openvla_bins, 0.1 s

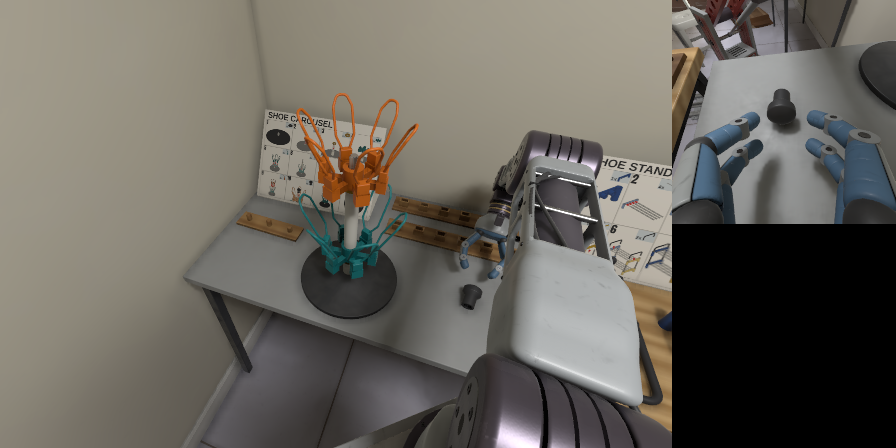R 382 118 851, -37 93 -6, -88 -33 35, 52, tips 18 -34 147, 18 34 147, -18 34 147, -18 -34 147. Base. Head -19 44. Camera 698, 0 -72 -69

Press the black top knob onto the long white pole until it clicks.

126 135 125 135 131 128 106 128 128 128 128 128 128 128 128 128 128 128 128 128 128 128 128 128
